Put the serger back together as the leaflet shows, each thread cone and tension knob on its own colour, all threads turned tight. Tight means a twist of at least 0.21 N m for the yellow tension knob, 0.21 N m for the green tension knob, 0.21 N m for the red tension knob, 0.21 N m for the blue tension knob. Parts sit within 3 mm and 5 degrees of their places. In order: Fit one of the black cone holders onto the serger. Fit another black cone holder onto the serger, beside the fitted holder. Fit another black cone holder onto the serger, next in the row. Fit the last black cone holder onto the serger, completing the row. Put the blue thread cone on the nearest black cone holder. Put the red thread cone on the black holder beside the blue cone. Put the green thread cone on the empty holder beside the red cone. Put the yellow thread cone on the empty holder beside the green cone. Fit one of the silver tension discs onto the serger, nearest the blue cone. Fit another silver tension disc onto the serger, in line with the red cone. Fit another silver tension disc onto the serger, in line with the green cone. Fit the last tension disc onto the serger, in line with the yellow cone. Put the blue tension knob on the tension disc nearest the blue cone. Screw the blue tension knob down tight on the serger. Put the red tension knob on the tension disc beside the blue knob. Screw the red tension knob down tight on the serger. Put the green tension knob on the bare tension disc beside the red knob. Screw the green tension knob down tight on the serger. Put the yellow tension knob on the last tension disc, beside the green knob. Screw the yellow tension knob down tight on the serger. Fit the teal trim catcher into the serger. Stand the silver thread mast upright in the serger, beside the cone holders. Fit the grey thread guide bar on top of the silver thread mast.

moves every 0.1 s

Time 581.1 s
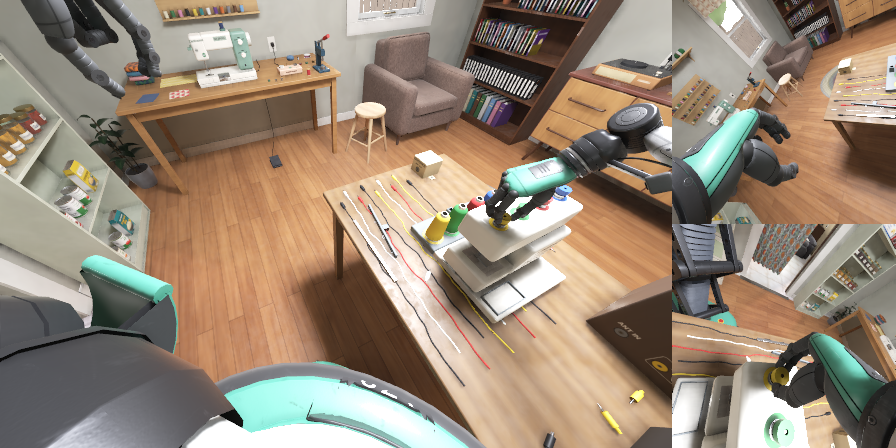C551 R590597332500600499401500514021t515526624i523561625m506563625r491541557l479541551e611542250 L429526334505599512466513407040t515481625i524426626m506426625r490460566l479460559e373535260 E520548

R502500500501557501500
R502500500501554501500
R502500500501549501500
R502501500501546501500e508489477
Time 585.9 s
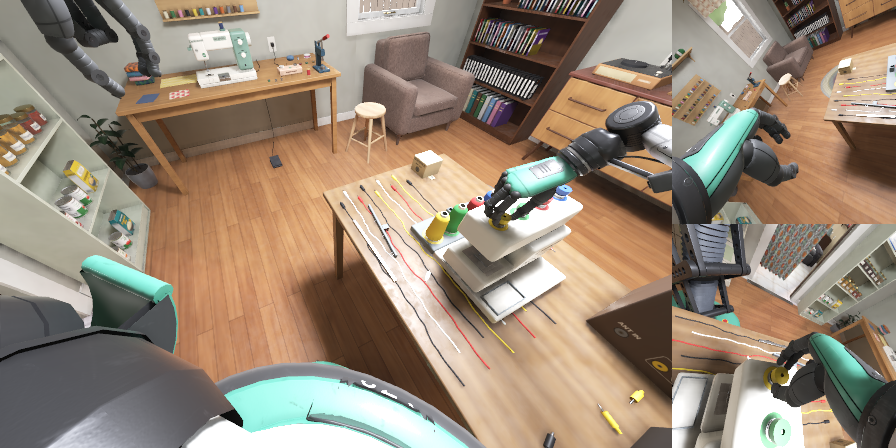C551 R590597332499600500401499489027t515525625i524567625m506567625r490540566l479539559e608543254 L429526334504599512466513407040t515481625i524426626m506426625r490460566l479460559e373535260 E520548

R499499499499474500500t500501500
R499499500499488499500i500495500m500495500
Ri500495500m501500500
Ri500495500m500501500
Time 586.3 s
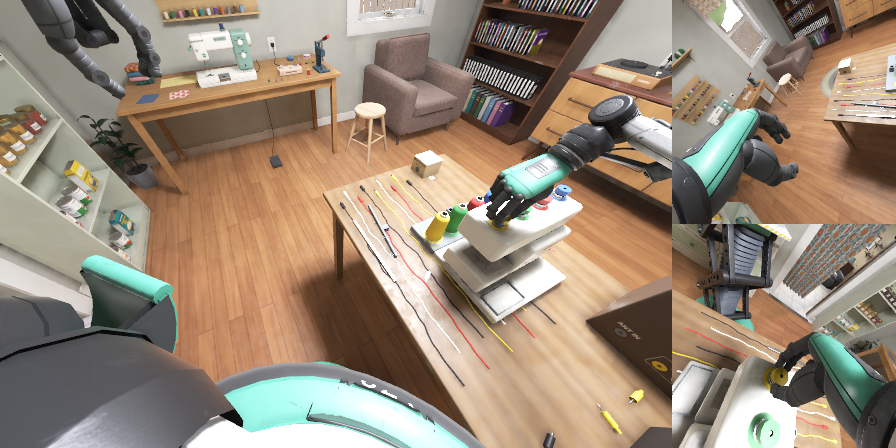C551 R590597332499600500404499474024t516524625i524562626m507564625r490540566l479539559e602541261 L429526334504599512466513407040t515481625i524426626m506426625r490460566l479460559e373535260 E520548

Rt500507498i500499499m500498499
R500500500500502500500t500513497i499497498m500495498r500500497l500500498
R500500500500508500500t500511498
R500500499500519500500t500512498i499496499m500495499r500500497l501500497
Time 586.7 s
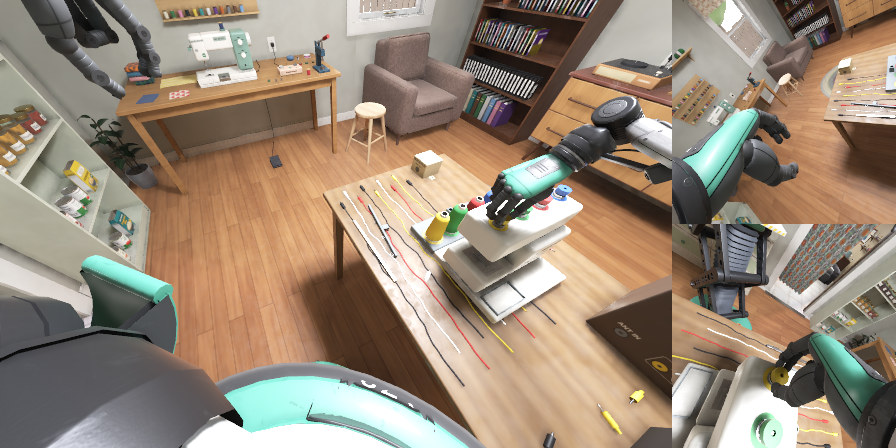C551 R590597332500600499402500482022t515526625i524562625m507564625r490540564l478539558e603541260 L429526334504599512466513407040t515481625i524426626m506426625r490460566l479460559e373535260 E520548

R500500500500535500500t501513497i499495499r500500497
R500500500500549501500t501514497m499494498r500500497l501501498e531501455
R500500500501555501500t502515496i499494498m499493497r500500497l501500498
R500500500501556501500t502517496i499493498m499492497r500500497l500500498
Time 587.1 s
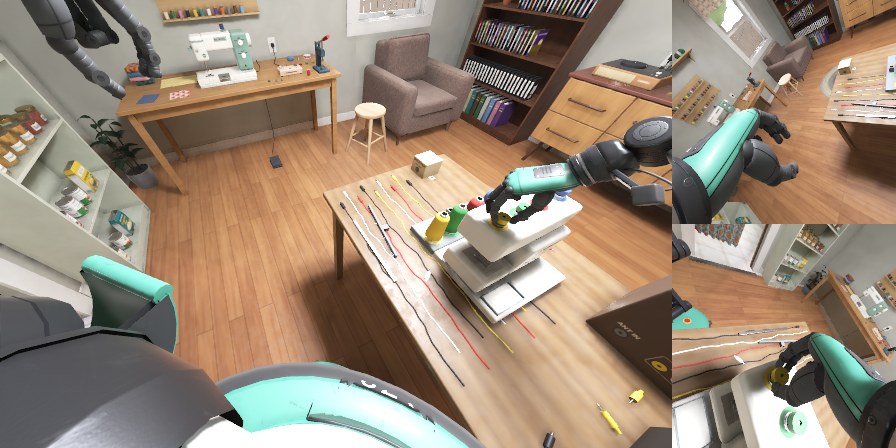C551 R590597332500600499413500549021t515527625i524562625m506564625r490540560l479540555e615542243 L429526334505599512466513407040t515481625i524426626m506426625r490460566l479460559e373535260 E520548

R500500500501552501500t502518495i499492498m500491497l500500498e517492461
R500500501501547501500r500501497l500500498
R500500501501545501500i498492497l500501498
R501501500500543500500
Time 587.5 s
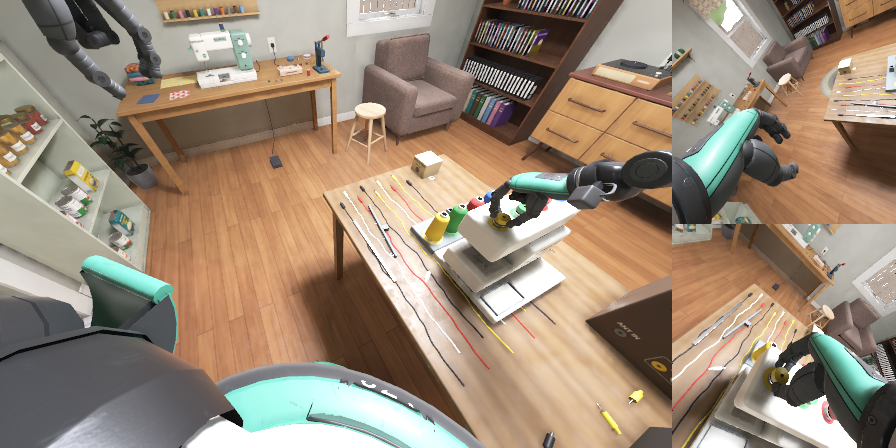C551 R590597332498600500464499593021t515527625i524562625m506564626r490541557l479540552e620539230 L429526334505599512466513407040t515481625i524426626m506426625r490460566l479460559e373535260 E520548

R501501500499542500500
R501501500499544500500t503518495m499491496r499501499l500501499
R501501500500547500500
R501501500500550500500
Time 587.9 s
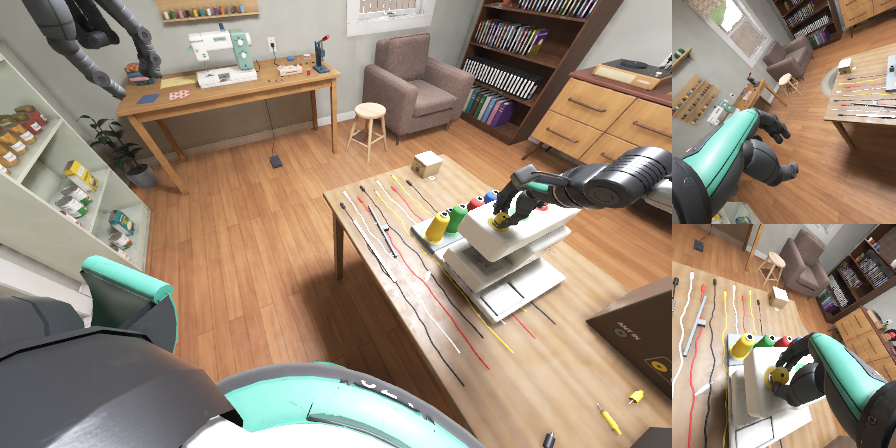C551 R590597332497600501528500596021t515527624i523562625m506564625r490541556l478542551e620538230 L429526334504599512466513407040t515481625i524426626m506426625r490460566l479460559e373535260 E520548

R502500500499553500500t503517495r500502499e490502531
R502500500499556499500
R502501500498557499500
R501500500498548499500e479503540
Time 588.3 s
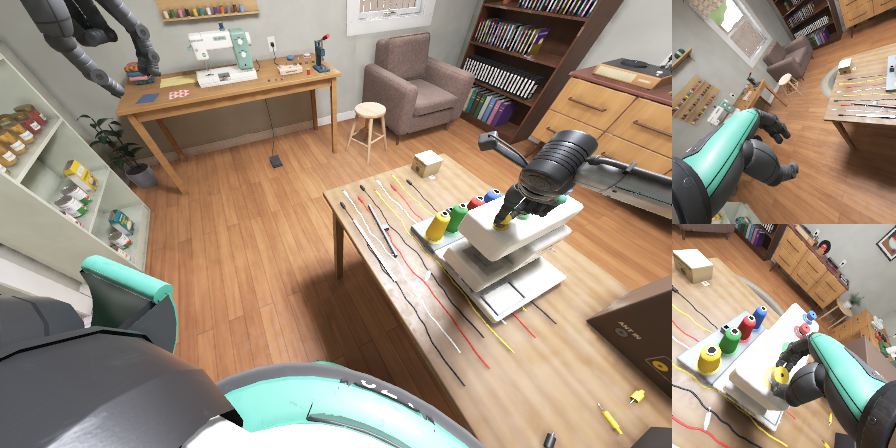C551 R590597332497600501583502556021t516527625i523563625m506563625r490543556l478542551e615539244 L429525334505599512466513407040t515481625i524426626m506426625r490460566l479460559e373535260 E520548

R501500499499532499500
R501500499499518499500t500509498i499495499m500496499
R501500499499510500500t501500500i500499500m500499500
Rt500499500i500501500m500501500
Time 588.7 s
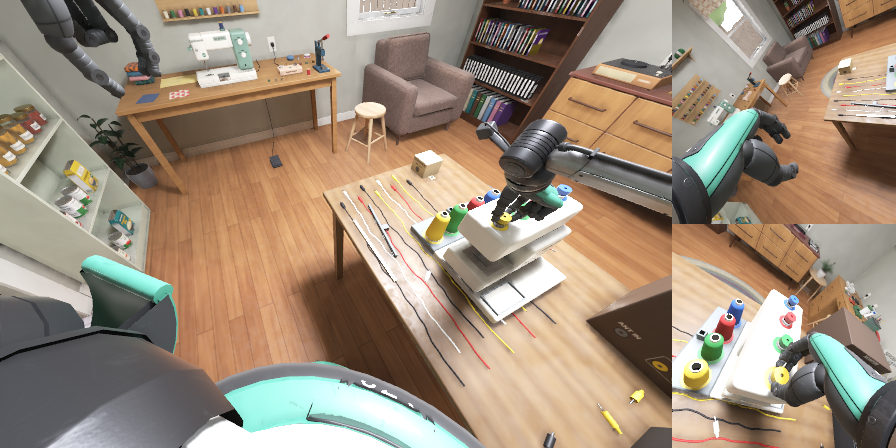C551 R590597332498600501597502525023t516526625i524563625m506564625r490543556l478542551e610540252 L429525334504599512466513407040t515481625i524426626m506426625r490460566l479460559e373535260 E520548

Rt500499500i500502500m500502500
R500500500499501499500t500499500i500502500m500502500
Rt500498500i500503500m500503500
R500500500500500500500t500498500
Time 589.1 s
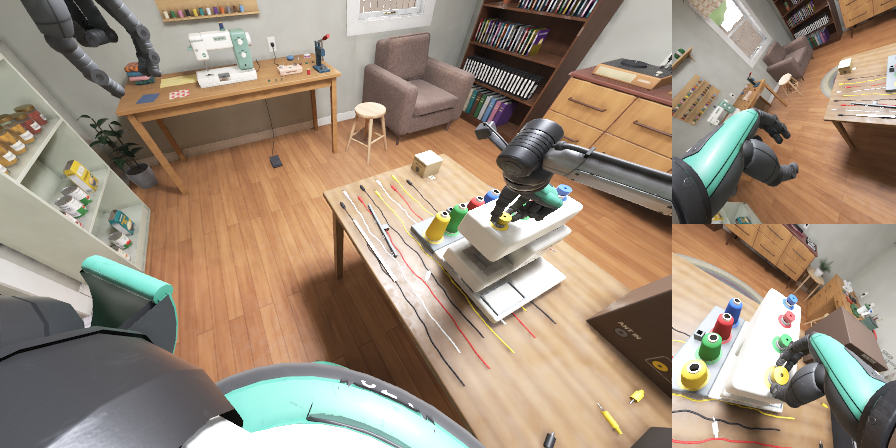C551 R590597332499600500597501524027t516524625i524566625m506566625r490543556l478542551e610540252 L429525334505599512466513407040t515481625i524426626m506426625r490460566l479460559e373535260 E520548

R500500500500495500500
R500500500500488500500t499500500i500502500m500501500r500499502l500500502
R501500500500475500500t499501500r500498506l500499503
R500500500500459500500m501501500r500498504l501498506e518494469
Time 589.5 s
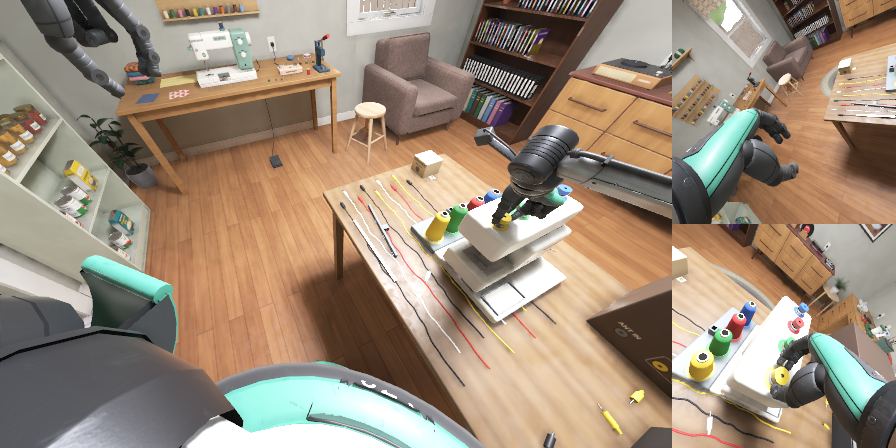C551 R590597332498600500587502549030t515524625i524568625m506568625r490541559l478541553e612540248 L429526334505599512466513407040t515481625i524426626m506426625r490460566l479460559e373535260 E520548

R499499499500448499500r500497504l500499504
R499498499500444499500r500498503l500500503
R500500499500445500500r500499503l500500502
R500500500500448500500e509494474
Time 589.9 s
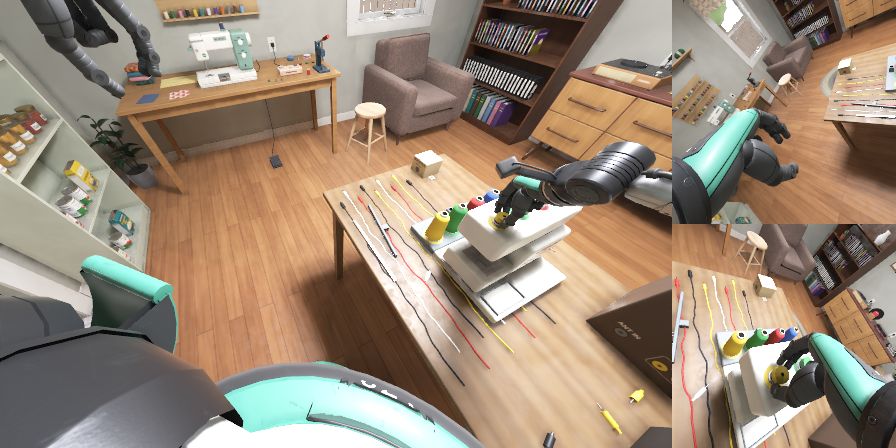C551 R590597332500600498527502596030t515524625i524568625m507569625r490539563l478540558e619538234 L429525334505599512466513407040t515481625i524426626m506426625r490460566l479460559e373535260 E520548

R499499500501452500500r500500502
R499498500501455501500l501500501e502496493
R500499500500457501500r500501502
R501498500501457501500l500499501
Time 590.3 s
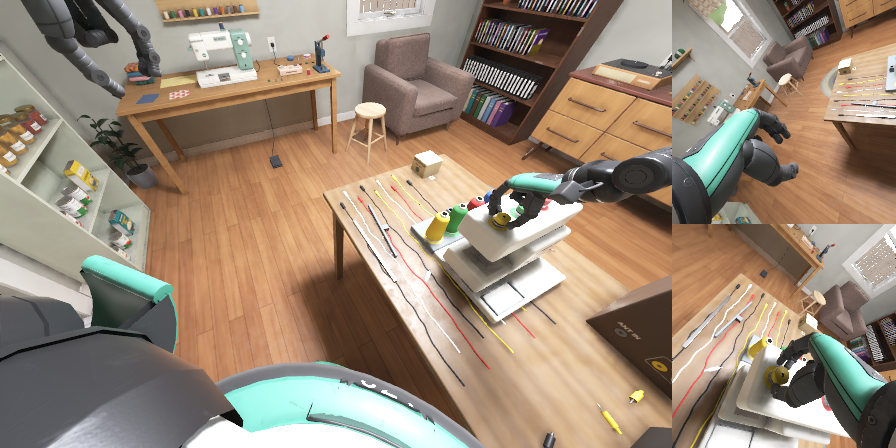C551 R590597332501600499463502593030t515524625i524569625m507569625r490540565l479540559e620536230 L429526334505599512466513407040t515481625i524426626m506426625r490460566l479460559e373535260 E520548

R500499500500456501500l500499501
R500499500500455501500
R499500500500451501500
R500500499500446501500
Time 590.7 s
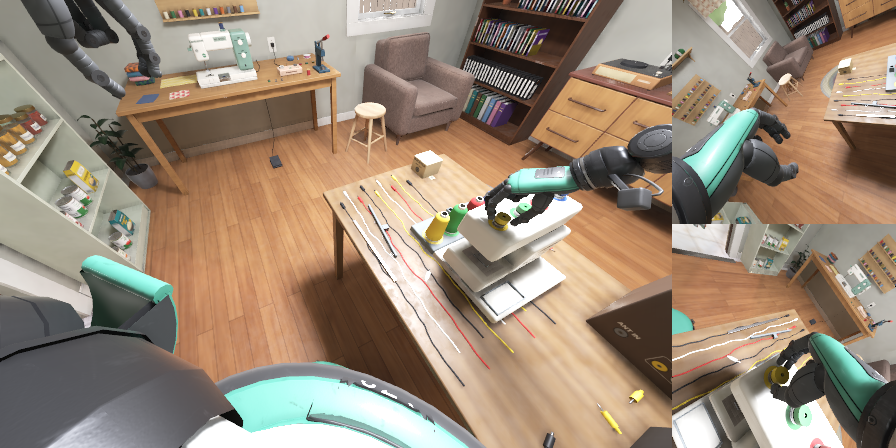C551 R590597332500600500413500548030t515524625i524569625m507569625r490540566l479539560e617541239 L429526334504599512466513407040t515481625i524426626m506426625r490460566l479460559e373535260 E520548

R500500499499443501500
R499499500499445500500t500504500i500498500m500498500
R499499500499457500500t500507500i500495500m500495500e470495542
R499499499499472499500t500503500
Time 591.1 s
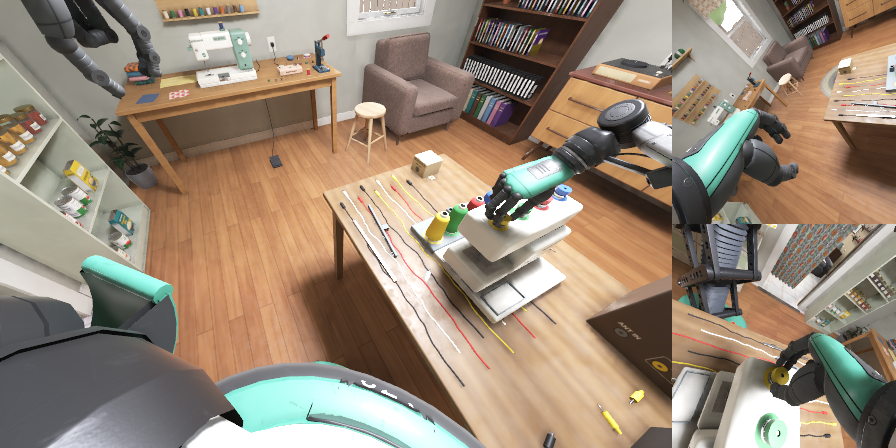C551 R590597332499600500402499482025t516526625i524565625m507566625r490540566l479539560e605542257 L429526334504599512466513407040t515481625i524426626m506426625r490460566l479460559e373535260 E520548

R500499499499486499500t499501499i500495500m500495500
Ri500495500m499500500
R500500500500499499500i500495500m500501500
Rt499503500i500499500m500499500
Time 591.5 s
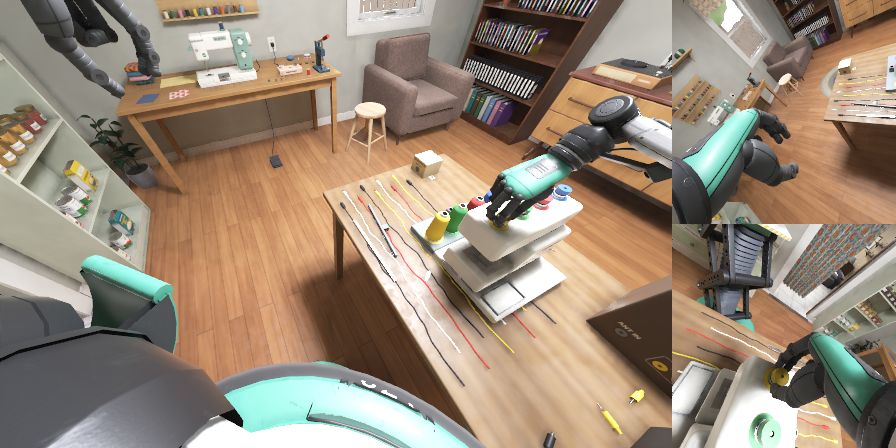C551 R590597332500600500404500474024t516524625i524561626m506565626r490540566l479539560e603541261 L429525334505599512466513407040t515481625i524426626m506426625r490460566l479460559e373535260 E520548

Rt500510498i499498499m500495499r500500499l500500499
Rt500515497i499495498m500493498r500500497l501500497
Rt500513497i499495498
R500499500500504500500t500514496i499494498m500494497r500500497l501501497
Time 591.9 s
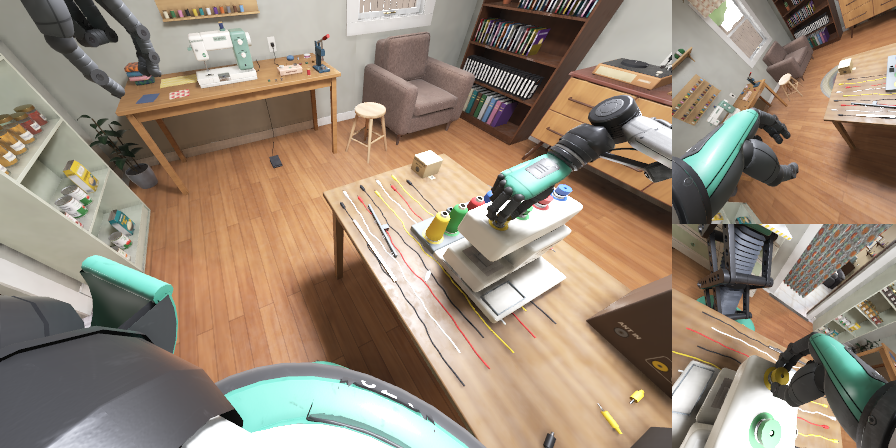C551 R590597332500600500404500474022t516526625i524561625m506564626r490540564l479539557e603541261 L429525334504599512466513407040t515481625i524426626m506426625r490460566l479460559e373535260 E520548

R500499500500511500500r500500497l501500497
R500500500500523500500m499493497r500500497l500500498
R500500501500540501500r500500497l500500498
R500500501500552501500t501514497r500500497l500500498e531500452
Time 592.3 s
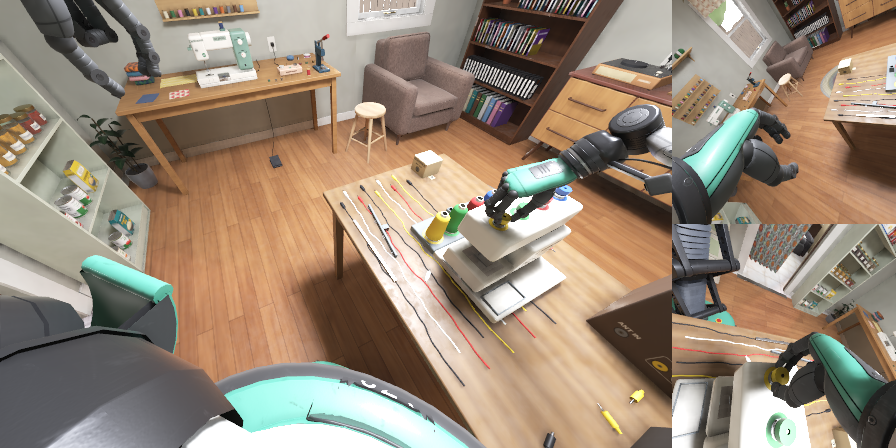C551 R590597332500600499401500517021t516526624i524562625m506564625r490540560l479540554e609542252 L429525334505599512466513407040t515481625i524426626m506426625r490460566l479460559e373535260 E520548

R500499501501556501500t501515496i499493497l500501498
R501499501501554501500t501517496i499492498m500492497r500501498l500501498
R501500501501549501500t502518495i499492497m500491497
R501500501501545500500l500501499e510487473
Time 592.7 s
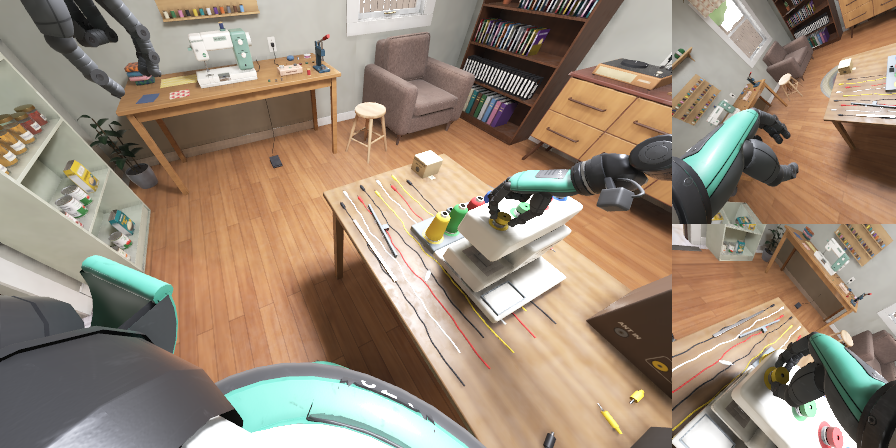C551 R590597332499600500440500580021t516527624i524562625m506564625r490541557l479541552e619540234 L429525334505599512466513407040t515481625i524426626m506426625r490460566l479460559e373535260 E520548

R501500501501543500500t501517495i498491497r499501499l500501499
R501500500500543501500
R501500500500543501500
R501500500500544500500r500502499
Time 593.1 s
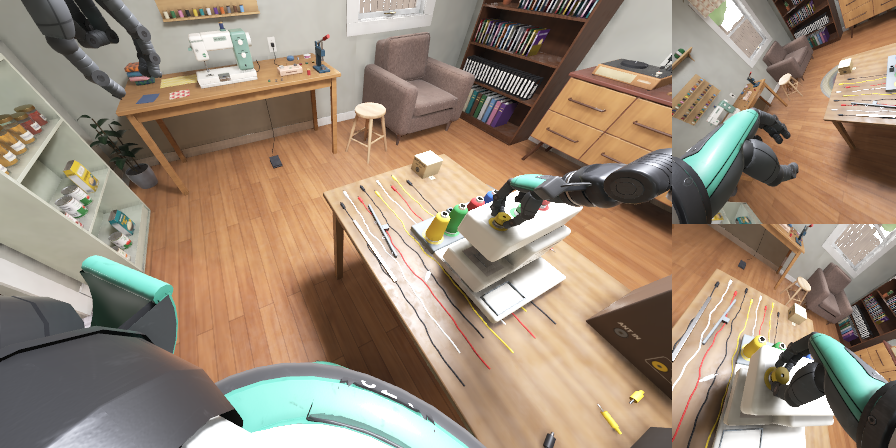C551 R590597332498600500497500600021t516527624i524562625m506564626r490541557l478541551e621537229 L429526334505599512466513407040t515481625i524426626m506426625r490460566l479460559e373535260 E520548

R502500500500547500500
R502500500499551500500
R502500500499554500500
R502500500500556500500
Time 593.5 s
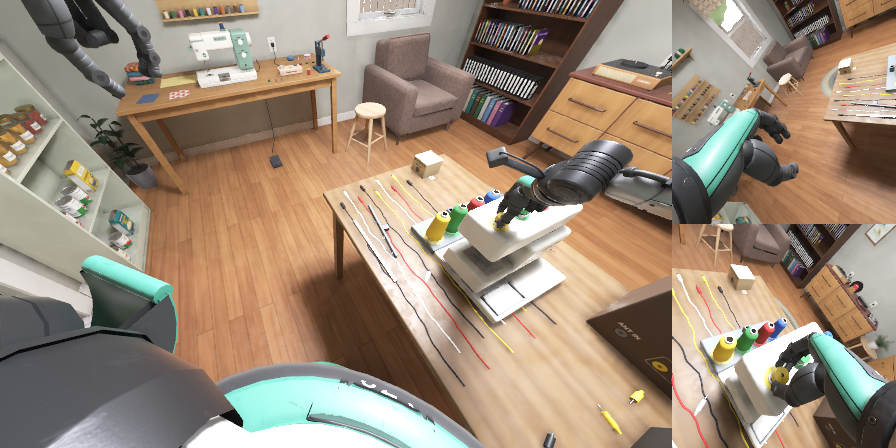C551 R590597332498600500565501576021t517527624i524562625m506564626r490543556l478541551e618538237 L429526334505599512466513407040t515481625i524426626m506426625r490460566l479460559e373535260 E520548

R502500499500556500500e480505542
R501500499499545500500
R501500499499529500500t501515496i498492498m500492497
R501500499499515500500t500507499i499496499m500496499
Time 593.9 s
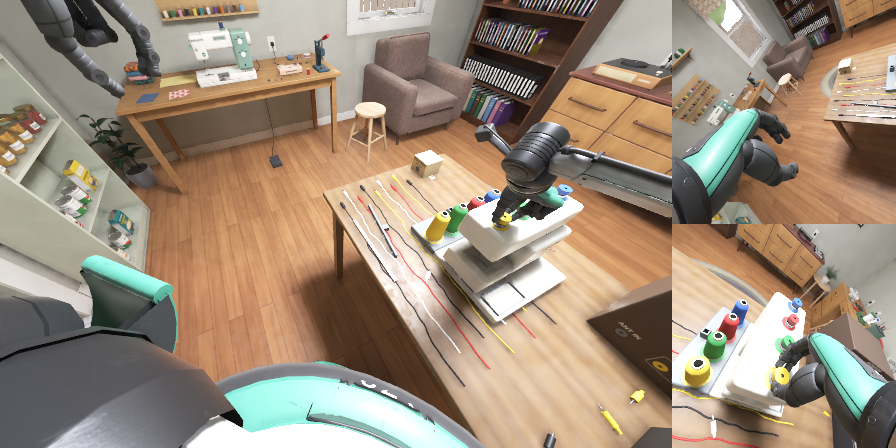C551 R590597332499600501595501532021t517527624i524562625m506563625r490543556l478541551e611540250 L429526334505599512466513407040t515481625i524426626m506426625r490460566l479460559e373535260 E520548

R501500498499508500500t500500499i500501500m500501500
Rt500499500
Rt500499500i500502500m500502500
Rt499499500i500502500m500503500
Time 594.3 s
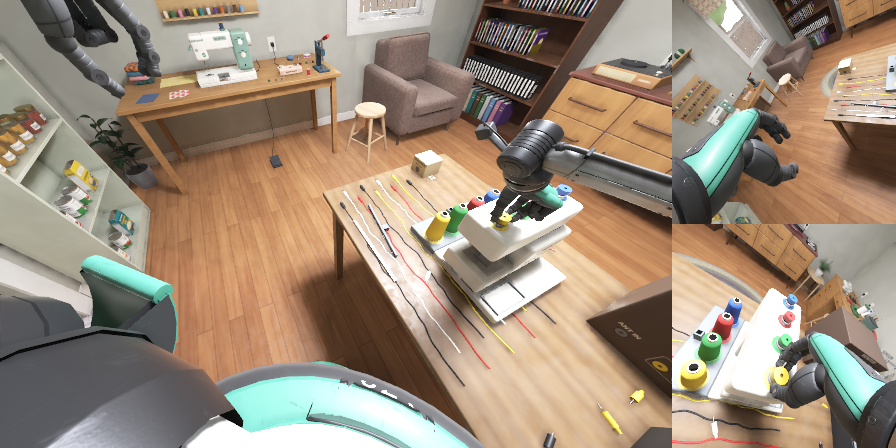C551 R591597332499600500597501524026t517524625i524564625m506565626r490543556l478541551e610540252 L429526334505599512466513407040t515481625i524426626m506426625r490460566l479460559e373535260 E520548

R500500500t499498500i500503500m500504500
hold
R499500500500494500500t500499500m500501500
R499499500500486500500t499501500i500503500m500501500r500500503l501498502
